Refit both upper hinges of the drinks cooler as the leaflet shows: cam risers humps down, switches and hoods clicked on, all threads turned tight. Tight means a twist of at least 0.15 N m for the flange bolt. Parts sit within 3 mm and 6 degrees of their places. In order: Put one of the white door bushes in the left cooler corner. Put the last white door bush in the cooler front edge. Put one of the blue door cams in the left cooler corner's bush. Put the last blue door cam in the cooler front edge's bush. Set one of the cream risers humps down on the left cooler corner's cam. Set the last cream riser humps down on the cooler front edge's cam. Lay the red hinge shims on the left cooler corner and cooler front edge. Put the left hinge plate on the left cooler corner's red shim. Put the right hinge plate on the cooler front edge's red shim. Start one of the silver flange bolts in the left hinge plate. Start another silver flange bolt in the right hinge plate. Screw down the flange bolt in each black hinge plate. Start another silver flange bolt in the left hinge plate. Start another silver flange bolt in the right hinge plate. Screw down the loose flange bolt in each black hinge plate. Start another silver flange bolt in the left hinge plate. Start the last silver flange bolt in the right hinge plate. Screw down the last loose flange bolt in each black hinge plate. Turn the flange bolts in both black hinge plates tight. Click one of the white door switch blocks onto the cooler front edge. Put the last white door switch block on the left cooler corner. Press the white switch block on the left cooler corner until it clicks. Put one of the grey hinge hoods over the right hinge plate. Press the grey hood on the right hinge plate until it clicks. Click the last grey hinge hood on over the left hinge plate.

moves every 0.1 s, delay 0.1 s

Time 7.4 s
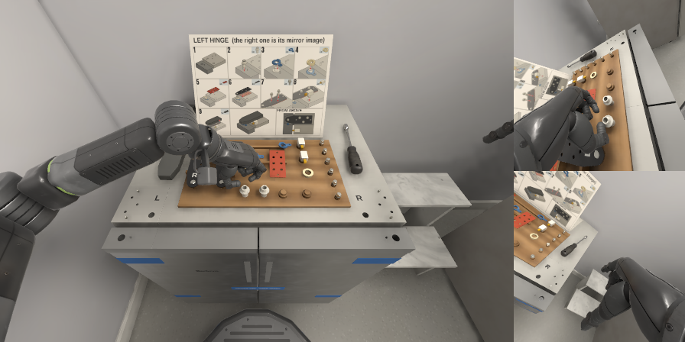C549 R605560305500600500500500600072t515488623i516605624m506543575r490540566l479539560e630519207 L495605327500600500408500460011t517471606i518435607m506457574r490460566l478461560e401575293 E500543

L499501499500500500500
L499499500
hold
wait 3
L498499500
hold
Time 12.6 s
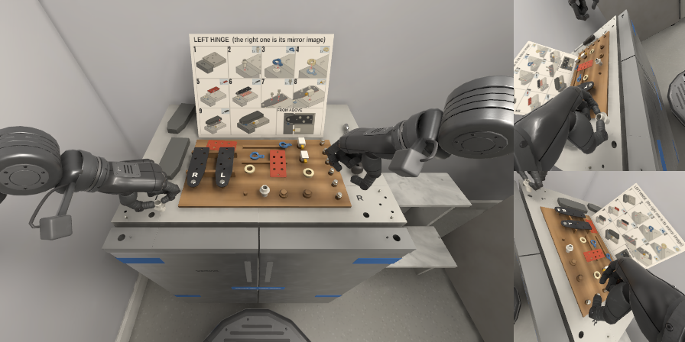C549 R543587319501600500436501577014t517525606i517565608m506543573r490540565l479539560e615505263 L443599308495599511412500453004t518467606i519441608m506455563r490457556l478458551e365555239 E500543

R449522512500484501500t500502500i500501500m500500501r500500501l500501500e480529555 L450510480502498502500
R450522513501484501500l500500501e477532552 L457517483502498502500
R452521512501484501500e471524545 L472523490502498501500
R456520511501485501500e469520538 L486526495
R465517509501488500500e479528531 L496522498
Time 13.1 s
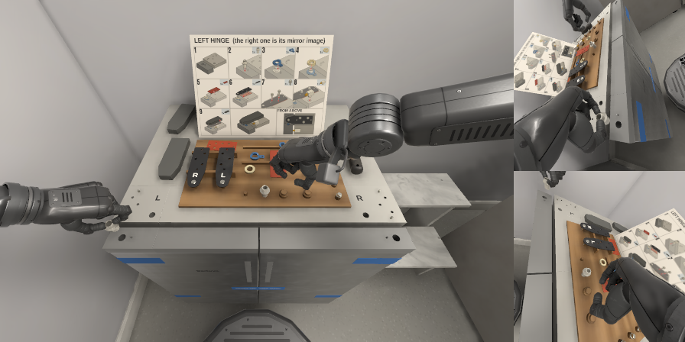C549 R517598325500600500417500556010t517529606i518565607m506543574r490540566l479539560e602517287 L423607301492599515413501450004t518467606i519441608m506455563r490457556l478458551e366543219 E500543

R474515507500492500500e493537524 L500516499500500501500
R486513504500496501500e499535516
R494511502e500523509
Re500512504 L501498499
hold
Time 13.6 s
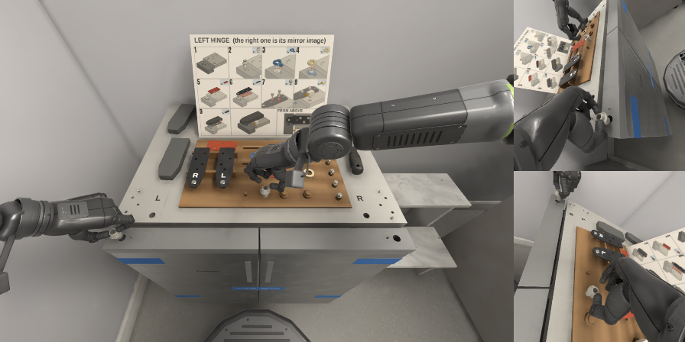C549 R508605327500600500412500547011t517528606i518566607m506543574r490540566l479539560e600530294 L422613300492599515413500450004t518467606i519441608m506455563r490457556l478458551e366543220 E500543

hold
hold
Lt501496498i501507496
hold
L502499500
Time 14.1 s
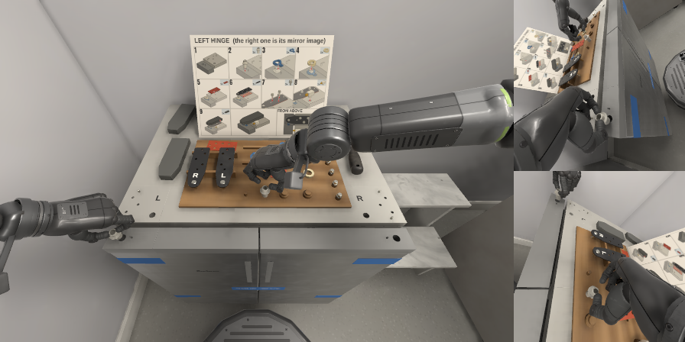C549 R508606327500600500412500547011t517528606i518566607m506543574r490540566l479539560e600531295 L422613300492599515413500450004t518467606i518441608m506455563r490457556l478458551e366543220 E500543

R502499499 L503499500
hold
hold
hold
hold
R501502500 L501501499502500499500
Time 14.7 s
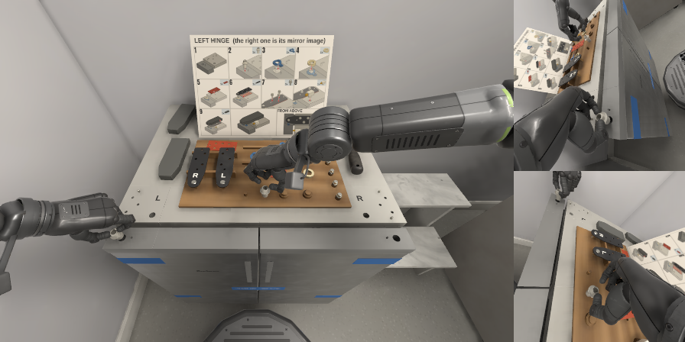C549 R508606327500600500412500547011t517528606i518566607m506543574r490540566l479539560e600531295 L423613300492599515413500450004t518467606i518441608m506455563r490457556l478458551e366544220 E500543

R501504500500500499500 L501503499503499498500
R501505500 L501504499502499498500
R500505500 L501503499
R500505500 L502501498
R501505499e502506501 L502500497
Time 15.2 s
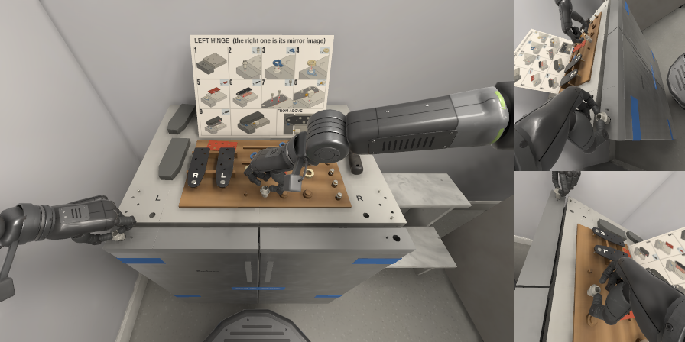C549 R508608327501600500412501548011t517528606i518566607m506543574r490540566l479539560e599532296 L423615300494598517414504450004t518467606i518441608m506455563r490457556l478458551e366543219 E500543

R501504499e502507501 L502500498497500499500
R501504499 L500501501495500497500
L499502503492500495500
L498504504491500494500t499496499
L499504503492500495500
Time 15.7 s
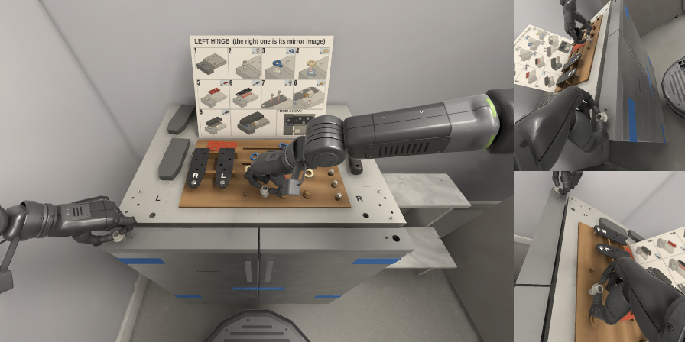C548 R508610327501600500412501547011t517528606i518566607m506543574r490540566l479539560e600534296 L423616300499600509414504449004t519467606i518441608m506455563r490457556l478458551e365544221 E500543

L500503502495500497500
L501502501497500499500
L501500500
hold
Rt500502500i500498500
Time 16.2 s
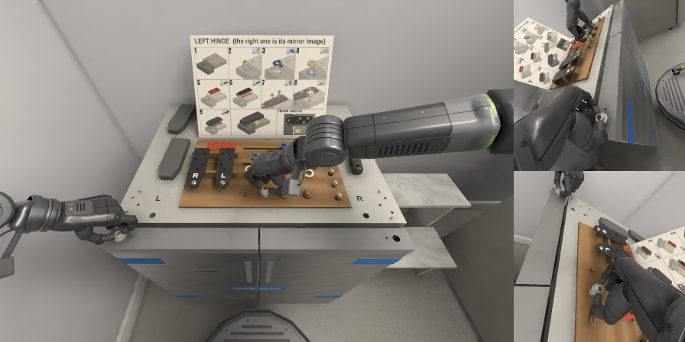C548 R508610327501600500412501547011t517528606i518566607m506543574r490540566l479539560e600534296 L423618301503600502414503449004t517467607i518441607m506455563r490457556l478458551e365547225 E500543

Rt500505500i500495500
hold
Ri500495500
Ri501495500
Rt500497500i500499500
Rt501500498i501498498m500501499r500500499l500500499
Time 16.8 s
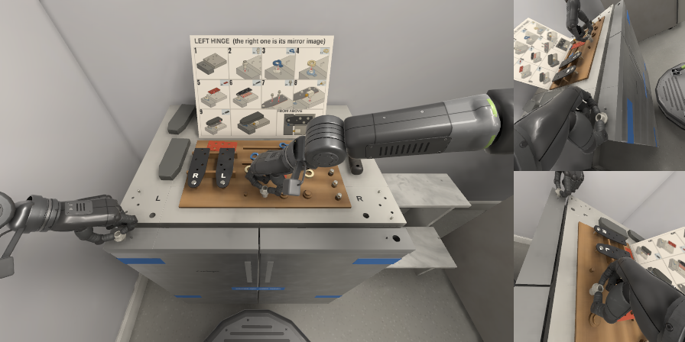C548 R508610327501600500412501547005t517531607i518560608m506543574r490540566l479539560e600534296 L423618301502600502414503449004t517467607i518441607m506455563r490457556l478458551e365547224 E500543

Rt501504497i501496497m500500497r500500497l500500497
Ri501495497l501500497
Rt500505499i500495498m500500497r500500497
Ri501494498m500500497r500500497l501501497
Rt500504499i501494498m500500497
